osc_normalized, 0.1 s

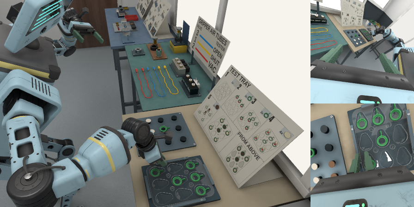R 480 -512 45, 43 -10 -90, -22 -98 0, 14. L 395 112 298, 30 -89 -35, -84 -42 34, 110. Base. Camera 238 -961 735, 33 70 -63, 91 -42 0

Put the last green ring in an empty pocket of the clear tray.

[0.078, 0.102, 0.028, -0.005, 0.017, -0.024, 0.45, 0.000, 0.000, 0.000, 0.000, 0.000, 0.000, -1.00, 0.000, 0.000, 0.000]
